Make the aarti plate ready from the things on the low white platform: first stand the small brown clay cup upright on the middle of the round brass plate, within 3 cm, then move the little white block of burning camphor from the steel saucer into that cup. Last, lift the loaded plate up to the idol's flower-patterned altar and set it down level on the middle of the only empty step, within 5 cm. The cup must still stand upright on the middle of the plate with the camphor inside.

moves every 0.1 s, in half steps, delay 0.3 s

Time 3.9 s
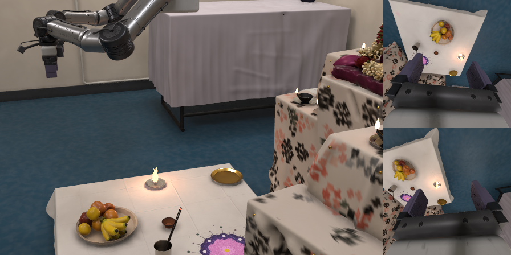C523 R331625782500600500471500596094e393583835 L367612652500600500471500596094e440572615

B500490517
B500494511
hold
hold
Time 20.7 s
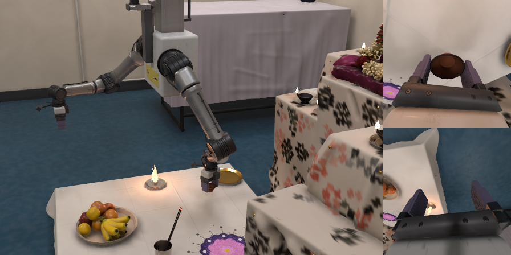C523 R326719776500600500464500593094e384678834 L528782725499600500569501573064e533691657

L550500596500510500500
L549502598500510500500
L546504598500510500500e500508597
L541506597501510498500
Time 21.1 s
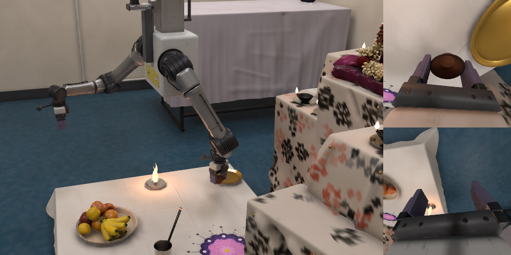C523 R326719776500600500464500593094e384677834 L541782748499600500575501566064e538693675

L534510594501510498500
L528514586501508498500
L517516561500506500500
L510518535500504500500
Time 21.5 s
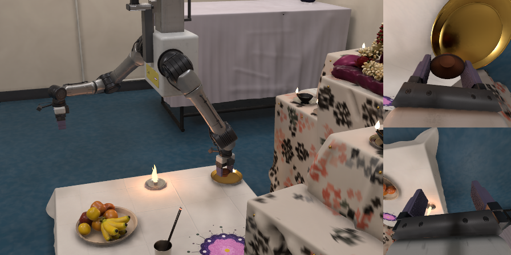C523 R326719776500600500464500593094e384677834 L548783766499600501579500561064e537694698

L504512511
hold
hold
hold
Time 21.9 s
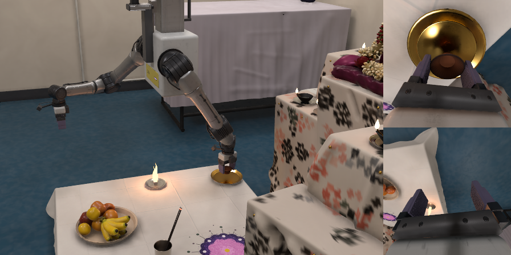C523 R326719777500600500464500593094e384677834 L551787776499600501581500559064e534693711

L501516498
L500530497
L497530497
L497524497
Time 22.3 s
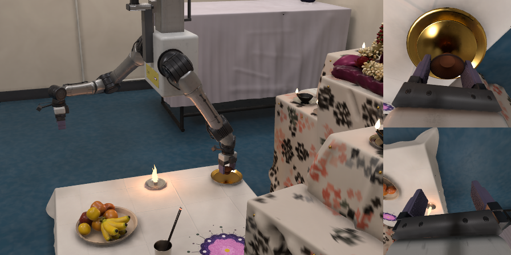C523 R326719776500600500464500593094e384677834 L551788775499600501581500559064e534693711

L500514497
hold
hold
L501502498500502500520
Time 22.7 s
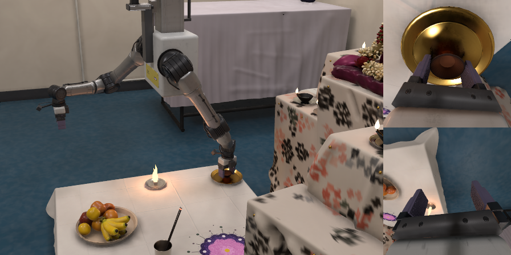C523 R326719776500600500464500593094e384677834 L551793775499600501581500559064e531694716

hold
hold
hold
hold
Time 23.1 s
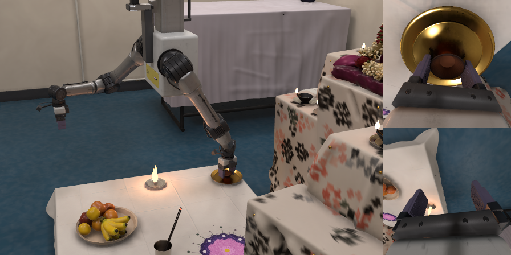C523 R326719776500600500464500593094e384677834 L551793775499600501581500558064e531694716

hold
L500496500
L497476500498496499500
L490454497497492497500
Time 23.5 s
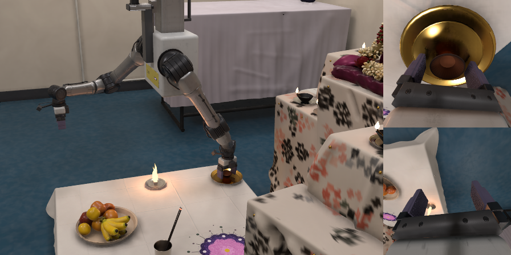C523 R326719776500600500464500593094e384677834 L551793775499600501581500558084e531694716

L462442489494482495500
L432444482491472492500e512506442
L407456477488466490500e496512455
L394472477489466488500
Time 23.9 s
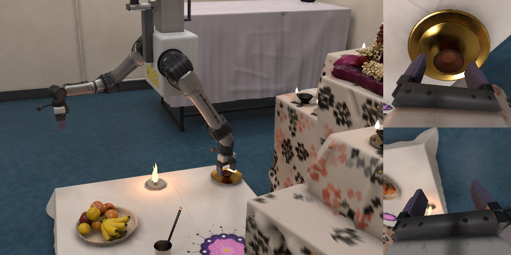C523 R327719776500600500464500593094e384677834 L546783773502600498575500566084e535694707

L389482480491466489500
L392486480491464489500
L396490478492464488500
L394492477493466486500e463518503
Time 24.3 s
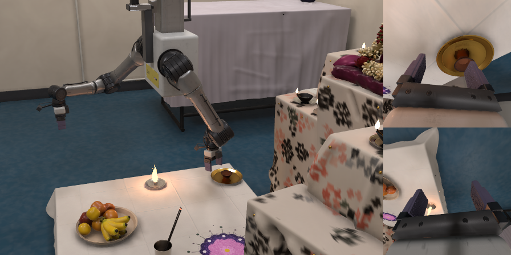C523 R326719776500600500464500593094e384677834 L526778769511599493559499581084e533696700

L393494478493466486500e458520507
L390494479493466486500
L393496481494466485500
L395496482496466486500
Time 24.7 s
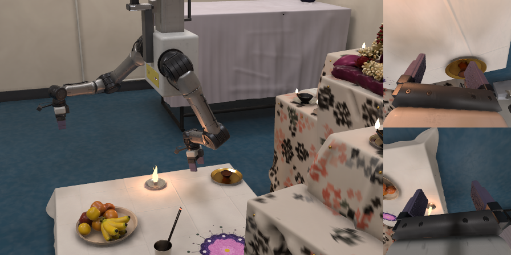C523 R326719776500600500464500593094e384677834 L504776764523597492536499593084e526700700

L396498481496466486500
L395500480497466485500
L393502481499466486500
L393504481500466487500
